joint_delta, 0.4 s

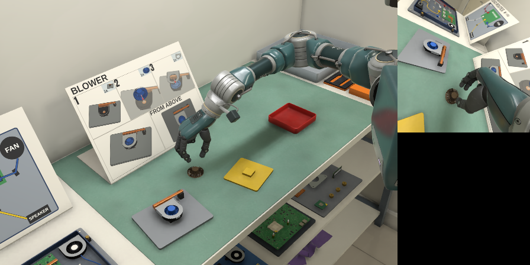R joints 73 55 -80 111 -121 58 -144, 555 -129 65, 1 0 -100, 91 42 1, 27, tips 15 26 124, 23 68 125, 6 67 125, -10 40 66, -22 39 60. Torso joints 676. Base. Camera 352 823 832, 16 -80 -58, -99 -16 -5

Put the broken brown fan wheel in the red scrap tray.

R489497496495486492508501t500500500i500501500m500500500r500500500l501500501 B500500500
